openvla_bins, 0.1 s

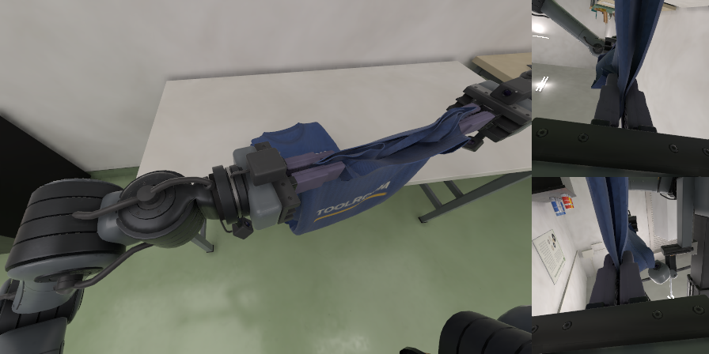R 296 -81 291, -93 34 -12, 35 78 -52, 8. L 87 -15 247, 93 -25 26, -35 -78 52, 10. Base. Head -23 57. Camera 1318, 0 -54 -84

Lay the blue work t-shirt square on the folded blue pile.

127 125 131 126 129 127 14 127 126 130 127 128 127 15 128 128 128 128 128
